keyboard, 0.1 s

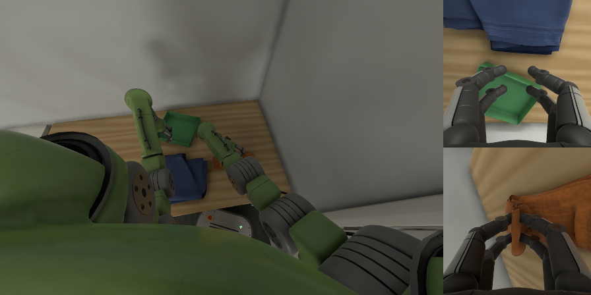R 105 742 347, 70 69 -18, -67 72 17, 2, tips 19 -10 147, 18 9 145, -18 9 144, -18 -10 148. L -295 630 396, 0 100 0, -99 -1 -16, 32, tips 18 24 147, 18 -24 146, -18 -24 146, -18 24 146. Base. Camera 788, 0 88 48, 100 0 0

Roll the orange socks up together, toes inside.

R> a2 f2 w1 j1 x2
